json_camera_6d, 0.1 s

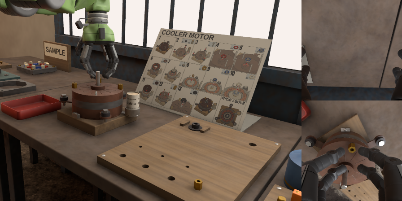R -157 -81 872, 1 99 15, 92 -7 38, 22, tips 18 -19 147, 18 19 147, -18 18 146, -18 -18 146. L -216 -171 1109, -5 95 30, -78 -22 58, 126, tips 19 86 139, 18 -86 139, -18 -86 139, -18 86 139. Base. Camera 307, 6 -95 -30
{"right": {"position": [-0.157, -0.081, 0.872], "rotation": [-0.389, -0.138, 0.911, 0.921, -0.066, 0.384], "gripper": 0.022, "thumb": [0.018, -0.019, 0.147], "index": [0.018, 0.019, 0.147], "middle": [-0.018, 0.018, 0.146], "ring": [-0.018, -0.018, 0.146]}, "left": {"position": [-0.216, -0.171, 1.109], "rotation": [-0.619, 0.204, -0.759, -0.784, -0.224, 0.579], "gripper": 0.126, "thumb": [0.019, 0.086, 0.139], "index": [0.018, -0.086, 0.139], "middle": [-0.018, -0.086, 0.139], "ring": [-0.018, 0.086, 0.139]}, "base": [0.000, 0.000, 0.000]}

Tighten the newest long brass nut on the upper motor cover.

{"right": {"position": [-0.150, -0.083, 0.876], "rotation": [-0.788, -0.066, 0.612, 0.611, -0.203, 0.765], "gripper": 0.022, "thumb": [0.018, -0.019, 0.146], "index": [0.018, 0.019, 0.147], "middle": [-0.018, 0.018, 0.146], "ring": [-0.018, -0.018, 0.146]}, "left": {"position": [-0.216, -0.171, 1.109], "rotation": [-0.619, 0.204, -0.759, -0.784, -0.225, 0.579], "gripper": 0.126, "thumb": [0.019, 0.087, 0.139], "index": [0.018, -0.087, 0.139], "middle": [-0.018, -0.085, 0.140], "ring": [-0.018, 0.087, 0.139]}, "base": [0.000, 0.000, 0.000]}
